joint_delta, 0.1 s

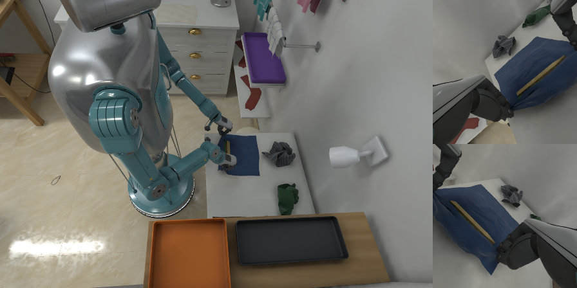R joints 9 16 -41 88 -9 -57 48, 396 -126 45, -7 0 -100, 100 0 -7, 0, tips 14 36 124, 22 47 125, 4 47 124. L joints 15 13 -52 83 -10 -60 58, 398 74 45, -7 0 -100, -100 1 7, 0, tips 13 -37 125, 17 -51 125, 5 -52 126. Torso joints 407. Base. Camera 239 -595 1079, 10 50 -86, 99 -7 8

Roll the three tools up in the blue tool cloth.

R524497503487538480477501t503521492i497487494m500495497 L521494506486539485475500t504473489i503516493m500509495 B500500500
